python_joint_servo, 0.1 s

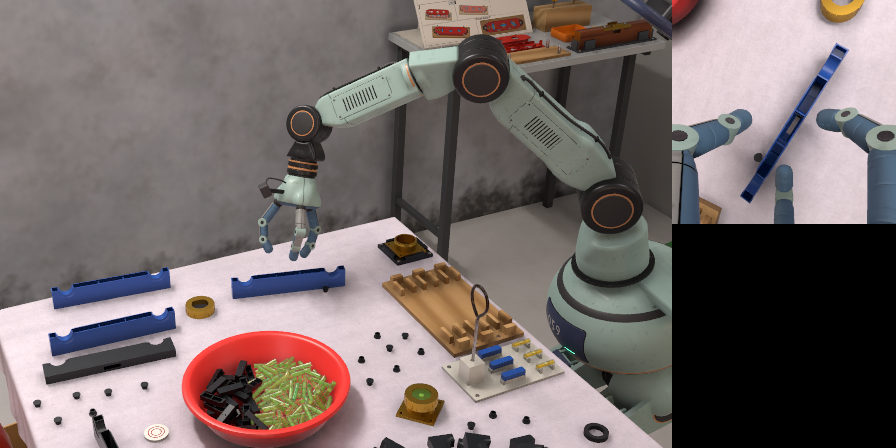R joints 27 29 79 35 59 53, 580 -171 92, 28 31 -91, -7 -94 -34, 66, tips 0 -41 146, 36 21 146, -35 21 146. Torso joints 85. Base. Camera 1081 1427 1068, -31 -82 -48, -94 34 1
arm.servo_j([0.464, 0.506, 1.370, 0.610, 1.024, 0.927])
arm.gripper.move(0.066)
arm.move_thumb(0.000, -0.041, 0.146)
arm.move_index(0.036, 0.021, 0.146)
arm.move_middle(-0.035, 0.021, 0.146)
torso.move(0.085)
base.move(0.000, 0.000, 0.000)

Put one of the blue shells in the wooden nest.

arm.servo_j([0.391, 0.405, 1.550, 0.482, 0.725, 0.998])
arm.move_middle(-0.036, 0.021, 0.146)
